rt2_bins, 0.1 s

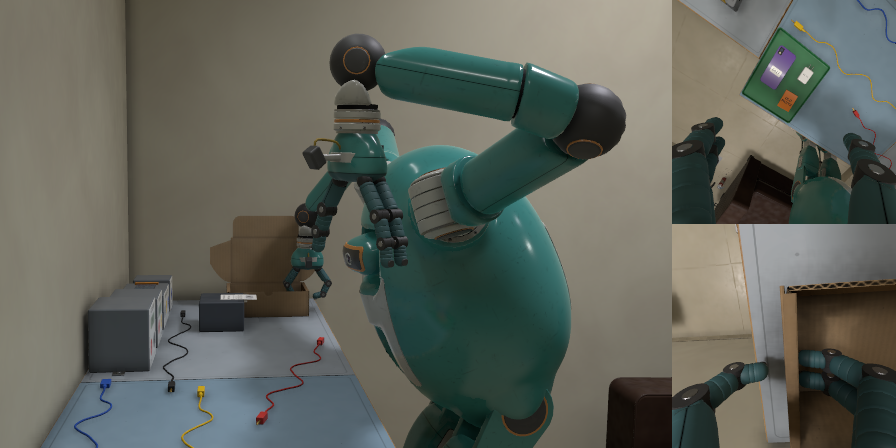R 182 -652 793, -1 0 -100, 100 -3 -1, 28, tips 0 -24 130, 12 21 131, -12 21 130. L 265 471 1092, 0 0 -100, 50 -87 0, 126, tips 0 75 145, 12 -74 147, -12 -74 147. Base. Camera 450 1436 1224, -16 -98 -10, -99 16 1

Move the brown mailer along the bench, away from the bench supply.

0 128 128 128 128 128 128 214 128 129 128 128 127 128 128 128 128 128 128 128 128 128 128 0 128 128 128 128 128 128 128 128 128 128 128 128
